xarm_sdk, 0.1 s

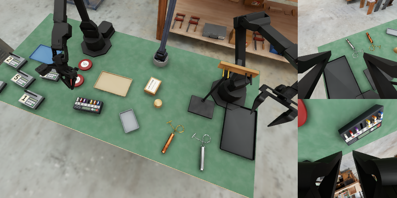R 449 -335 128, 53 17 -83, 16 94 29, 21. L 294 507 266, 70 -23 -67, -37 -92 -7, 66. Camera 603 176 779, -37 -16 -92, -41 91 1
right.set_servo_cartesian([448.5, -334.7, 127.7, 160.7, 28.0, 160.8])
right.set_gripper_position(273)
left.set_servo_cartesian([294.5, 506.5, 265.8, -174.0, -47.5, -26.5])
left.set_gripper_position(850)

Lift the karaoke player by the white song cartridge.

right.set_servo_cartesian([456.7, -329.1, 113.9, 167.4, 31.9, 173.5])
right.set_gripper_position(234)
left.set_servo_cartesian([294.5, 506.4, 265.8, -174.1, -47.6, -26.4])
